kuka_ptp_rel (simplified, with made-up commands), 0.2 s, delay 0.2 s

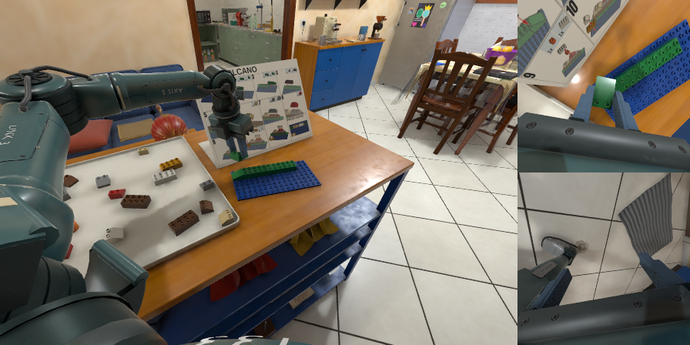R joints 28 51 -123 85 -126 31 -67, 6 -339 481, -43 0 -90, -69 -64 33, 110. L joints 105 60 -107 88 -85 75 24, 534 363 948, 19 -5 -98, -5 -100 4, 30. Torso joints 354. Base. Head 30 39. Camera 104 43 1294, 67 39 -63, 50 -86 0

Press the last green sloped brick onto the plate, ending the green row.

L: PTP_REL {A1 -3.04, A2 -7.17, A3 2.74, A4 -7.20, A5 2.19, A6 -2.04, A7 -11.90}
L: GRIP(0.4)
